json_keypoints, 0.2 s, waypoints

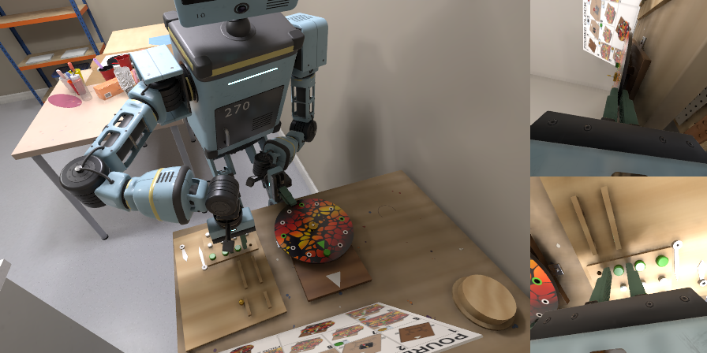R 453 -258 31, 1 1 -100, -22 -97 -1, 27. L 414 -47 34, 100 -8 0, 0 -1 -100, 6. Base. Camera 873 -361 685, -65 33 -69, 51 85 -8
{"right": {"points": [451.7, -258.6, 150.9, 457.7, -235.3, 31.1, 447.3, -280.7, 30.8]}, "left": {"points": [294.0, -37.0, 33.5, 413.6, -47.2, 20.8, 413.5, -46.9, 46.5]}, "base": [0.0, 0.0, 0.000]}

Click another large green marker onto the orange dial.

{"right": {"points": [451.7, -258.9, 150.7, 455.7, -244.8, 30.8, 449.6, -271.7, 30.6]}, "left": {"points": [293.7, -37.1, 33.3, 413.3, -47.2, 22.8, 413.4, -46.9, 42.8]}, "base": [-0.1, 0.0, 0.000]}
